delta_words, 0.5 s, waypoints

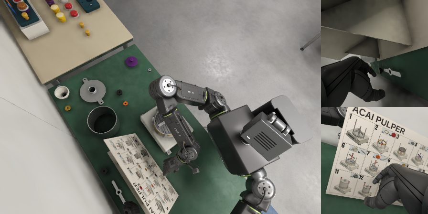R 119 951 17, 9 95 -29, -95 0 -30, 22, tips 13 15 104, 12 63 105, 5 37 62, -8 34 55, -18 32 50. L -96 998 -145, -75 65 13, -9 9 -99, 22, tips 13 -15 105, 13 -64 105, 5 -37 62, -8 -34 56, -18 -33 50. Base. Camera 1844, 7 93 36, 100 -7 0

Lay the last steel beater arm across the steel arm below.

R right 0 close 1t500501500i500499500m500500500r500500500l500500500 L left 38 down 54 away 60 tipnear 3 cw 11 tipleft 4 close 1t500499500i500500500m500500500r500500500l501500500 B500500500
